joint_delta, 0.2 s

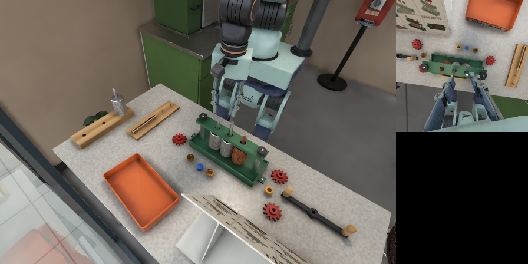R joints -21 12 -12 122 4 46 165, 408 64 241, 1 1 -100, 35 -94 -1, 44. Torso joints 438. Base. Camera 857 280 671, -55 -38 -75, -60 80 2

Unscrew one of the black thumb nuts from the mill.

R531510456535513458564500
